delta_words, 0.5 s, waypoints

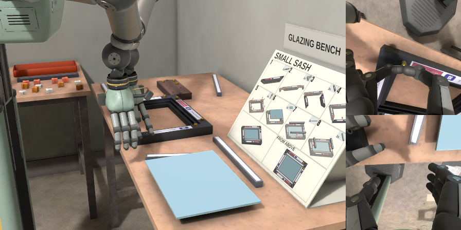R -153 469 1076, 0 100 0, 33 0 -94, 99, tips 0 -59 145, 23 58 147, 0 58 147, -23 58 147. L -144 503 1228, 0 100 0, -58 0 81, 0, tips 0 7 126, 23 -97 134, 0 -5 128, -23 -94 137. Base. Camera 548, 0 35 94, 100 1 0

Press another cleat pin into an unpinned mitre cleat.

R right 1 open 1t500500500i500500500m500501500r500500500 L right 4 down 29 away 7 tipaway 0t500487493i500508506m500522486r500504503 B500500500
